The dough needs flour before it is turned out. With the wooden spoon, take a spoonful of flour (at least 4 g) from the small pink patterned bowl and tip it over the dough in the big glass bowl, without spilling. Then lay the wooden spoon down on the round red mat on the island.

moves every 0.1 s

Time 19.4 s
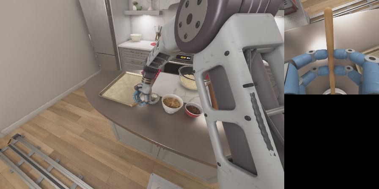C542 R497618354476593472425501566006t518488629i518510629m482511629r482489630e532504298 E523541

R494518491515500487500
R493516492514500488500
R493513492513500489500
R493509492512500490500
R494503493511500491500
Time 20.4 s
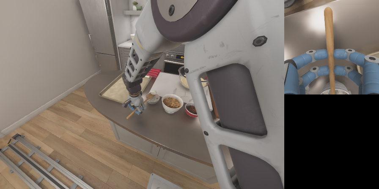C542 R493625349505600506425500566006t518488629i518510629m482511629r482489630e520496285 E523541

R500499499501500499500
hold
hold
R500500500
hold
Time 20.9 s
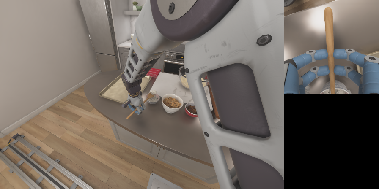C542 R493625348506600507425500566006t518488629i518510629m482511629r482489630e520496284 E523541

hold
R505497500500499500500
R512492501500498500500
R524486502499496500500
R534480503499494500500
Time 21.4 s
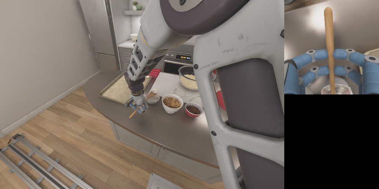C542 R498621349506600507423500563006t518488629i518510629m482511629r482489630e523493283 E523541

R542478505500492501500
R547478505500491500500
R551480506500490500500
R552482507499490500500t500507496i500489495r500515490
R552484507499490500500
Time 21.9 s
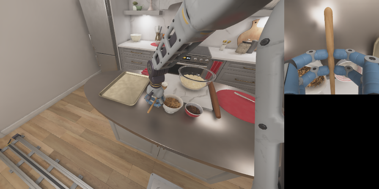C542 R520611351503600507414499551006t518488629i518510629m482511629r482489630e538486278 E523541

R552485508500490499500
R553485508500491499500
R553485509499491500500
R554485509499490500500
R554485510500490499500
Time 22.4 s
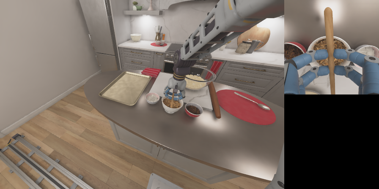C542 R552602356501600506405499533007t518488629i518510629m482511629r482489629e551484276 E523541

R554487510500490499500
R553490511500490500500
R554494512500491500500
R554496512500491499500
R554499512499490499500
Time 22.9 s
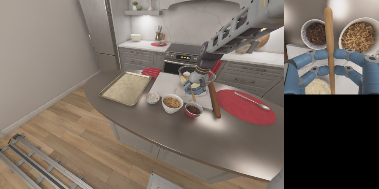C542 R581597362500600506401499515007t518488629i518510629m482511629r482489629e563487279 E523541

R553500513500490500500
R554501514500491500500
R554500514500491499500
R554501515500490499500
R553501516500490499500
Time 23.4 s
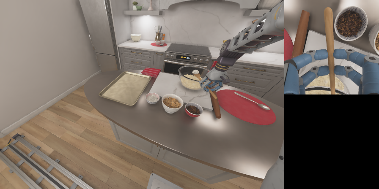C542 R610598369499600505400500497007t518488629i518510629m482511629r482489629e578495287 E523541

R552501516500491499500
R550500516499491498500
R541499515498492495500
R530499515497494492500
R517496513496496488500
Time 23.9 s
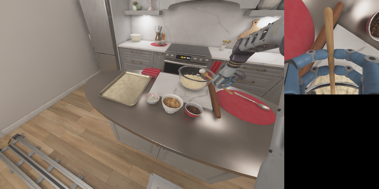C542 R634597378505600502402505481007t518488629i518510629m482511629r482489629e589508296 E523541

R507495512494497484500
R500493511493497482500
R498493512493497481500
R496494512494498481500
R495494512494498481500
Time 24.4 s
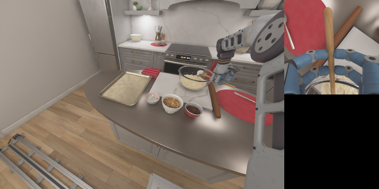C542 R636594383536593491409532474007t518488629i518510629m482511629r482489629e581513304 E523541

R495495512495497482500
R495496510496496482500
R497496507498495481500
R499498504500494481500
R499498502501494482500
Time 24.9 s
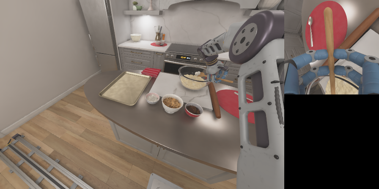C542 R635592388565575490427559465007t518488629i518510629m482511629r482489629e572514307 E523541

R499498502502494482500
R500498502502493482500
R500498501502493482500
R500499501502493482500
R499499501501493482500
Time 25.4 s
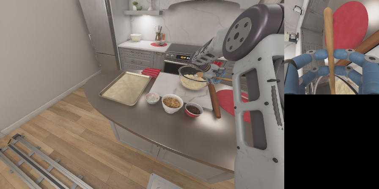C542 R636590389587549501455580460007t518488629i518510630m482511629r482489629e566512307 E523541

R498498501501494483500
R499499501502495485500i500488494m500486492
R499499500502496488500
R499500500501497492500
R499499501500498496500
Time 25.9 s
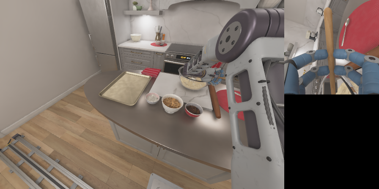C542 R635588390596527510479589459007t518487629i518510630m482511629r482489629e564514309 E523541

hold
hold
hold
hold
R500499499501501502500
R499498497501502505500
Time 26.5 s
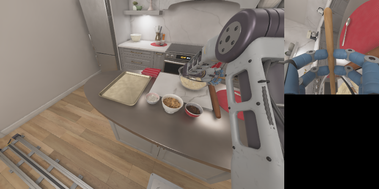C542 R635588390596527511480589459007t518487629i518510630m482511629r482489629e564514309 E523541

R497496495502503510500
R496494495503504513500
R495493494504505516500
R495494493504506518500
R496494491504505519500
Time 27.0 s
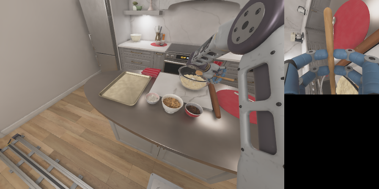C542 R633586386585552505452582468007t518487629i518510630m482511629r482489629e565507303 E523541

R499497490504504519500
R501498489504504519500
R502500488504503519500
R503500487505503519500
R504500487505503519500
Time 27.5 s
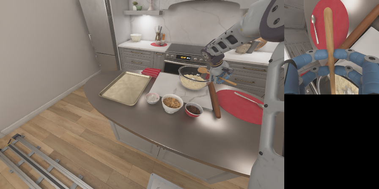C542 R633586380563577506425563477007t518487629i518510630m482511629r482489629e570499294 E523541

R508503487504503519500
R515504486503504518500
R526506486502505517500i500488493r500514492
R537509486500506516500
R547512486499507515500
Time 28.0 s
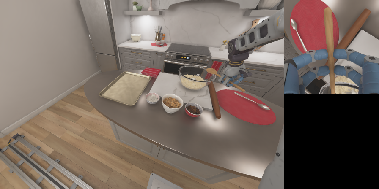C542 R645590373537593504408537487006t518487629i518510629m482511629r482489629e581499290 E523541

R552514486499507514500
R554513485500508514500
R554514486500508514500
R553514486500507514500
R551516486500507513500
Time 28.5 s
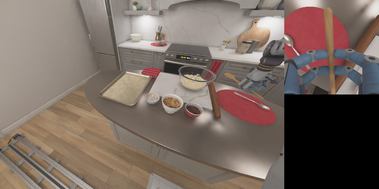C542 R673598365511599500401511500006t518487629i518510629m482511629r482489629e605515293 E523541

R545522488500507511500
R535530491501505509500
R521540494501503505500
R511547497500502502500
R504552499
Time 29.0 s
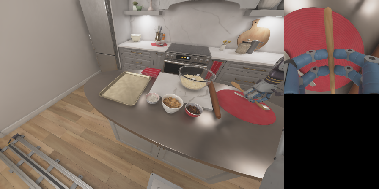C542 R686618361499600500400499507006t518487629i518510629m482511629r482489629e620537295 E523541

R501553499
R499548500
R499542501
R500531500
R500521500
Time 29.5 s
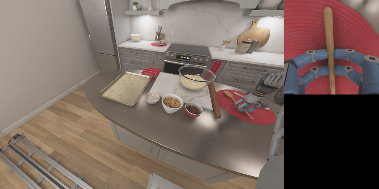C542 R686640361500600500400500507006t518487629i518510629m482511629r482489629e623547297 E523541

R500512500
R500507500
hold
hold
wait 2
Rt500503499i500494497m500493497r500507496
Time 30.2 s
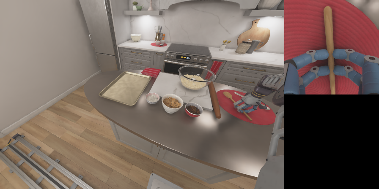C542 R686642361500600500400500507006t518488629i518510629m482510629r482489629e623549298 E523541

Rt500500501i500499500m500499500r500501500
Rt500499500i500501500m500501500r500499500
hold
Rt500499499i500501500m500501500
Rt500499500i500501500r500499500
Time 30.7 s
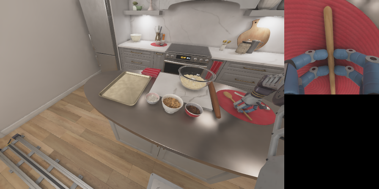C542 R686642361500600500400500507009t518486629i518511629m482512629r482487629e623549298 E523541

Rt500495500i500504500m500504500r500496500
Rt500495500i500505500m500504500r500495500
Rm500505500
Ri500504501m500504501r500496501
Rt500497500i500507501m500506501r500495501
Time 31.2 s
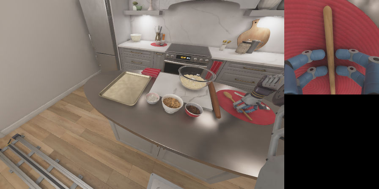C542 R686642361500600500400500507018t518481628i518516629m482516628r482483628e623549298 E523541

R499500501500499500500t500494502i500511502m500509502r500491502
R499495500t500496502i500511502m500510502r500490502
R498487498501500499500i500509502m500509502r500492502
R496477495504500497500i500503501m500503501r500497501
R492470492506500494500t500496500i500502500m500502500r500498500
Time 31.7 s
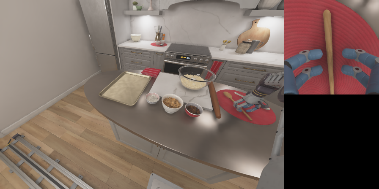C542 R685638361501600501400501507035t518476630i518527631m482527631r482473631e622541296 E523541

R489466489508500492500t500493500i500504500m500504500r500495500
R486464486510500490500t500490504i500507503m500508503r500492503
R485462483512500489500t500489508i500510508m500510508r500490508
R484462483512500488500t500489512i500511512m500511512r500489512
R485465484511500489500t500490512i500509512m500511513r500489513
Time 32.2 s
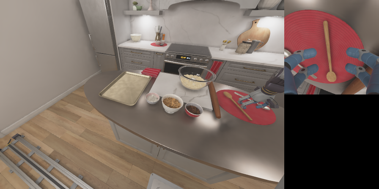C542 R679618353521595522402519509060t518462638i518538638m482538638r482462638e609509283 E523541

R486469486510500491500t500491508i500510508m500510508r500490508
R490476489508500493500r500494504
R493484493505500495500m500503501
R496492497503500497500
Rt500498500
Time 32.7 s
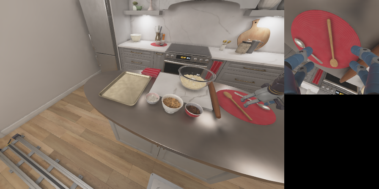C542 R674606349532588534405530512078t518453647i518548646m482548646r482452646e600496273 E523541

hold
R500500500t500499500
hold
hold
hold
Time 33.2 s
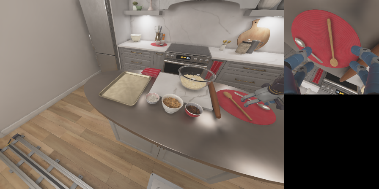C542 R674606349532588534405530512080t518452647i518548646m482548647r482452646e599495273 E523541

hold
hold
hold
hold
hold
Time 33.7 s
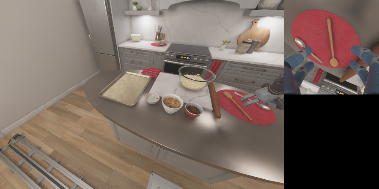C542 R674606349532588534405530512080t518452647i518548646m482548646r482452646e600495273 E523541

done
